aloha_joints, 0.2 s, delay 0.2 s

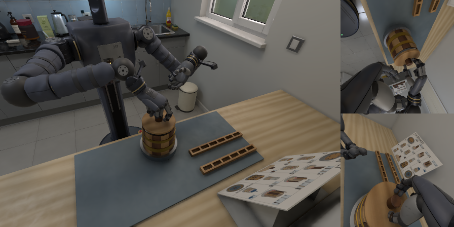R joints 90 30 -81 100 71 -66 39, 563 -4 1093, 0 6 -100, 81 58 4, 46, tips 15 16 124, 24 77 125, 6 77 126, -10 40 62, -21 39 58. L joints 32 34 -4 116 99 -83 157, 495 122 1186, 29 -91 28, 6 31 95, 50, tips 15 -14 125, 23 -80 126, 6 -80 126, -10 -41 66, -21 -39 60. Torso joints 729. Base. Camera 955 -264 1530, -58 47 -67, 60 80 5
[0.558, 0.599, -0.066, 2.021, 1.720, -1.444, 2.748, 0.53, 0.015, -0.014, 0.125, 0.023, -0.080, 0.126, 0.006, -0.080, 0.126, -0.010, -0.041, 0.066, -0.021, -0.039, 0.060, 1.572, 0.518, -1.407, 1.749, 1.234, -1.152, 0.675, 0.48, 0.015, 0.016, 0.124, 0.024, 0.077, 0.125, 0.006, 0.077, 0.126, -0.010, 0.040, 0.062, -0.021, 0.039, 0.058, 0.729, 0.000, 0.000, 0.000]

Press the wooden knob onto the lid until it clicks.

[0.568, 0.599, -0.067, 2.022, 1.722, -1.446, 2.757, 0.53, 0.015, -0.014, 0.125, 0.023, -0.080, 0.126, 0.006, -0.080, 0.125, -0.010, -0.041, 0.066, -0.021, -0.040, 0.059, 1.657, 0.526, -1.392, 1.733, 1.325, -1.190, 0.650, 0.63, 0.015, 0.008, 0.124, 0.024, 0.085, 0.125, 0.007, 0.086, 0.126, -0.010, 0.040, 0.066, -0.021, 0.039, 0.059, 0.725, 0.000, 0.000, 0.000]
